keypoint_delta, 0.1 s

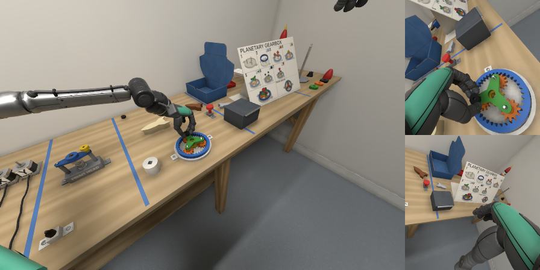R 238 -3 265, 0 100 1, 9 -1 100, 96, tips 15 -12 123, 21 106 124, 4 106 125, -13 107 122, -28 104 102. L -86 330 399, -1 100 0, -68 -1 -73, 15, tips 17 -32 124, 25 -63 125, 6 -63 124, -10 -43 56, -22 -42 51. Base. Camera 385, -4 66 75, 100 7 0

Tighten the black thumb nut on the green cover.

R500501500 L499501502506501518494501484t500469486i497517494m500514494r500500500l500500500 B500500500
